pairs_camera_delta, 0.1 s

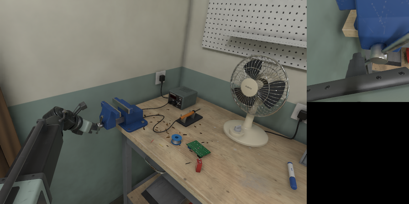R -278 128 911, 32 27 91, 89 26 -39, 0. Camera 550, 6 -89 -46

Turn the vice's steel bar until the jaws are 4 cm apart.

position x=+33 y=+39 z=-25 rotation rx=-5.7 ry=+5.9 rz=+6.5
